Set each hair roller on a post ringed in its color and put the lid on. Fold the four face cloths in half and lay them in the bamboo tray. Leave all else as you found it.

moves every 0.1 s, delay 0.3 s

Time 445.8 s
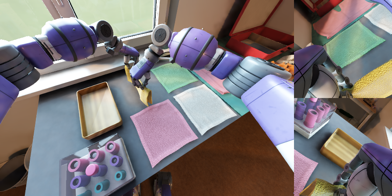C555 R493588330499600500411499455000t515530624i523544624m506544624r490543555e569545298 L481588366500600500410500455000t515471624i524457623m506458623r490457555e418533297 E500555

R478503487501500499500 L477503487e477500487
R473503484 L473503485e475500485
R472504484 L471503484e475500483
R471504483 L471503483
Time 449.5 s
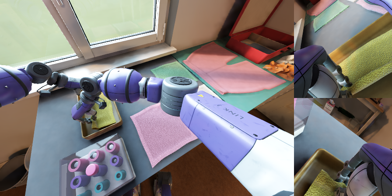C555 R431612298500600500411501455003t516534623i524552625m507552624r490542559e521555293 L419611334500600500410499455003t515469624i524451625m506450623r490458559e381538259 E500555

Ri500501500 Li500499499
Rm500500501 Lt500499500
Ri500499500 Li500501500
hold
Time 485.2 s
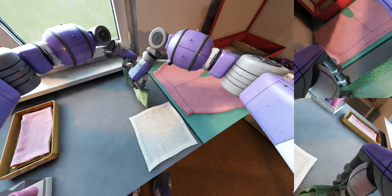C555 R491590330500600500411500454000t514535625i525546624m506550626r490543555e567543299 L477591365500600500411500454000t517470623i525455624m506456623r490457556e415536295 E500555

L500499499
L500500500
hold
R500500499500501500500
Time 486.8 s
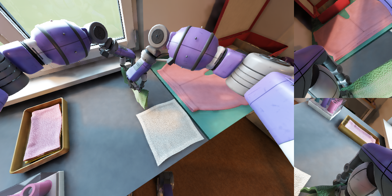C555 R490587326500600500410500456000t514535625i525546624m506550626r490543555e570542298 L476588362500600500411500455000t517470623i525455624m506456623r490457556e412535293 E500555

B481536500
B481537499
B481537499
B481536499
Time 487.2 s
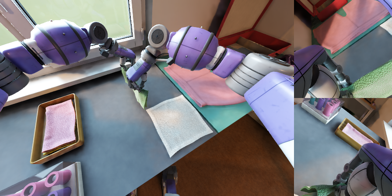C555 R490587326500600500410500455000t514535625i525546624m506550626r490543555e567542297 L476588362500600500411500455000t517470623i525455624m506456623r490457556e409535292 E500555

B481535500
B482533500
B484531500
B486527499
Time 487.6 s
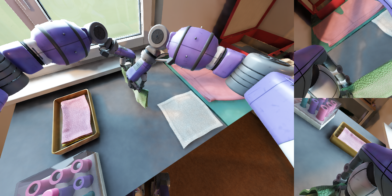C555 R490587326500600500410500455000t514535625i525546624m506550626r490543555e570542298 L476588362500600500411500455000t517470623i525455624m506456623r490457556e412535293 E500555

B487523499
B489521500
B491517500
B494512500
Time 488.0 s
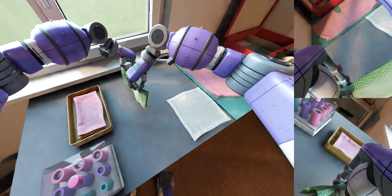C555 R490587326500600500410500456000t514535625i525546624m506550626r490543555e569542298 L477588362500600500411500455000t517470623i525455624m506456623r490457556e411535293 E500555

B496507500
hold
hold
hold
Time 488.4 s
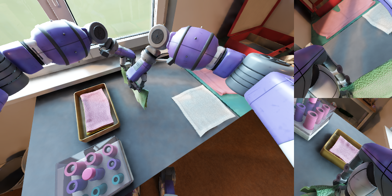C555 R490587326500600500410500456000t514535625i525546624m506550626r490543555e569542298 L477588362500600500411500455000t517470623i525455624m506456623r490457556e411535293 E500555

hold
hold
hold
hold
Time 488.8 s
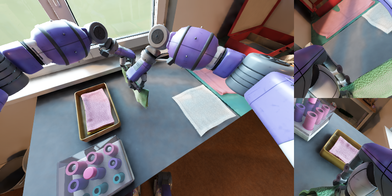C555 R490587326500600500410500455000t514535625i525546624m506550626r490543555e569542298 L476588362500600500411500455000t517470623i525455624m506456623r490457556e411535293 E500555

R496501498 L496501498
R491501495 L491501495
R484502492 L484502492
R479503489 L479503489
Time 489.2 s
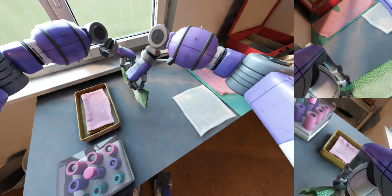C555 R490587326500600500410500456000t514535625i525546624m506550626r490543555e569542299 L476588362500600500411500455000t517470623i525455624m506456623r490457556e411535293 E500555

R475505487 L475505487
R473505486 L473505485
R472504485 L472505485
R472505485e481500503 L471505486
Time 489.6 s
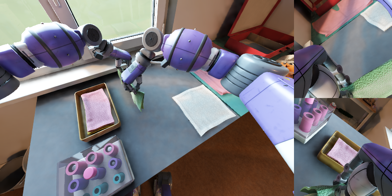C555 R483588323500600500410500455000t514535625i525546624m506550626r490543555e566543299 L470588358500600500411500455000t517470623i525455624m506456623r490457556e406535289 E500555

R472505485500499500500 L472505485
R472505486 L472505485
R474506486 L474506487e484499481
R477506487 L476506488e486497483
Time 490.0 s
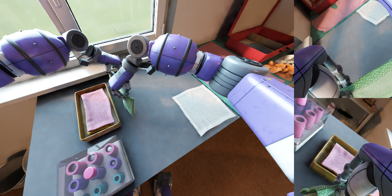C555 R473590317500600500410500455000t514535625i525546624m506550626r490543555e558545301 L459591353500600500411500455000t517470623i525455624m506456623r490457556e396536281 E500555

R478506489 L478506489
R479506490 L480506489
R480507490 L480506490
R480507489 L480507490
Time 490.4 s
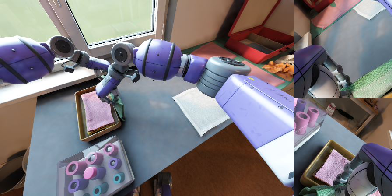C555 R461593311501600500411501455000t514535625i525546624m506550626r490543555e549546301 L447593347500600500411500455000t517470623i525455624m506456623r490457556e389536273 E500555

R481507489 L480507490
R481507490 L480508489
R482508491e485501497 L482508490
R484508492 L484509492
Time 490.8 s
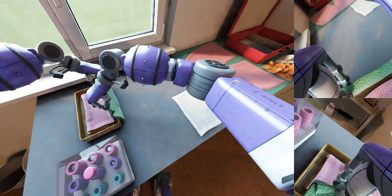C555 R450596306501600500411500455000t514535625i525546624m506550626r490543555e541548300 L437596342500600500411500455000t517470623i525455624m506456623r490457556e385536267 E500555

R486508493 L485509493
R487508493 L487508493
R487508493 L488508494
R488508494 L488508494
